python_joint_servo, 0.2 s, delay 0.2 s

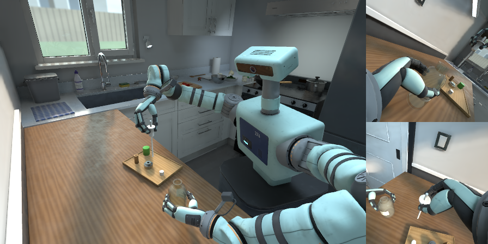R joints 101 52 -49 97 115 -83 82, 526 -2 237, -19 46 -87, 93 38 -1, 12, tips 12 26 105, 18 50 105, 4 50 105. L joints -55 138 35 120 83 48 72, 472 149 79, 0 -99 -17, -100 0 0, 48, tips 13 -9 105, 18 -69 105, 3 -70 105. Torso joints 186. Base. Camera 585 565 525, -26 -87 -42, -96 28 2
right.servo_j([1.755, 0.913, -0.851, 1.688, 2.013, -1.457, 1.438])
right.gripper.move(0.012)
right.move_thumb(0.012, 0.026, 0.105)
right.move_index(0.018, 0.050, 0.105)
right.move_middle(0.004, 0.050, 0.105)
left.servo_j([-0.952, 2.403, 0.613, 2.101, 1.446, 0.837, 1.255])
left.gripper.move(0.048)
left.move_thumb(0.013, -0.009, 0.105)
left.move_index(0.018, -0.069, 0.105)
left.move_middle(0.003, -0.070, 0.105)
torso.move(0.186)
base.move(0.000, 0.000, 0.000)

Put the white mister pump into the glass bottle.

right.servo_j([1.860, 0.686, -0.871, 1.561, 2.035, -1.447, 1.367])
right.gripper.move(0.000)
right.move_thumb(0.013, 0.033, 0.103)
right.move_index(0.017, 0.046, 0.103)
right.move_middle(0.004, 0.048, 0.104)
left.servo_j([-0.954, 2.405, 0.612, 2.099, 1.445, 0.837, 1.256])
left.gripper.move(0.033)
left.move_thumb(0.014, -0.044, 0.096)
left.move_index(0.017, -0.046, 0.100)
left.move_middle(0.004, -0.056, 0.102)
